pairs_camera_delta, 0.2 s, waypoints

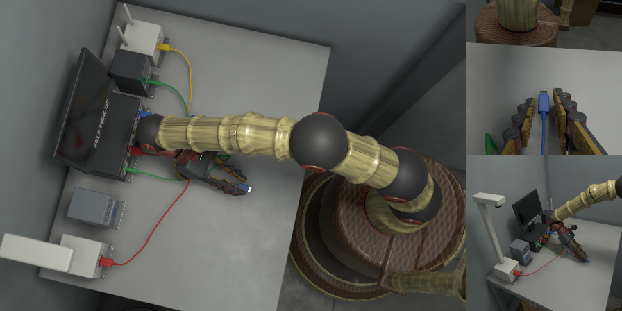R 10 72 1479, 69 45 57, -28 89 -36, 27. Camera 1491, 0 -20 -98

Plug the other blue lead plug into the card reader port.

position x=+1 y=+0 z=+1 rotation rx=+0.1 ry=+0.0 rz=+0.0 grip=-27
